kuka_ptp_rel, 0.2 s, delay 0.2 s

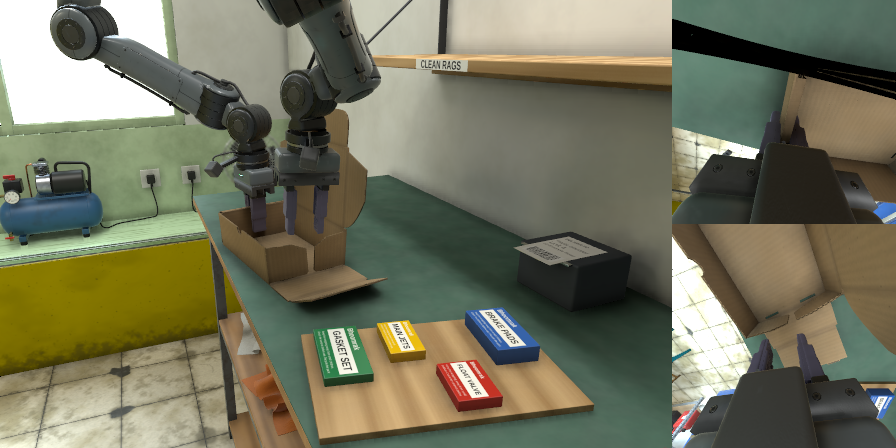R joints 4 34 -51 98 -59 -57 39, 231 -148 105, -5 6 -100, 95 -32 -6, 37. L joints -6 15 -40 81 -17 -65 55, 261 101 31, 1 0 -100, -5 -100 0, 13. Torso joints 704. Base. Camera -169 -836 378, 53 79 -32, 83 -56 -1

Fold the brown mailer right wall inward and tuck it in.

R: PTP_REL {A1 -3.49, A2 1.73, A3 4.55, A4 0.23, A5 0.93, A6 3.97, A7 6.69}
R: GRIP(9.6)
L: GRIP(0.0)
